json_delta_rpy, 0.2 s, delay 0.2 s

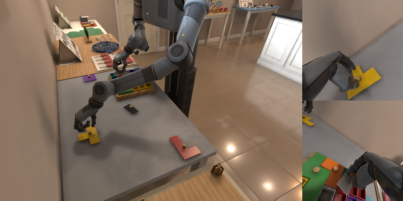R 291 -171 121, 2 -2 -100, 90 -44 3, 5, tips 16 35 122, 24 57 124, 6 57 124, -13 42 57. L 658 116 63, 0 -1 -100, -97 22 0, 31, tips 17 -23 123, 26 -71 125, 6 -71 125, -13 -40 67. Base. Camera 801 772 674, -50 -62 -61, -77 63 0

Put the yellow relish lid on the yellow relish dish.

{"right": {"position": {"x": -19.2, "y": 17.4, "z": -8.4}, "rotation": {"roll": 0.0, "pitch": -0.1, "yaw": 5.9}, "grip": 0.00}, "left": {"grip": 0.33}}
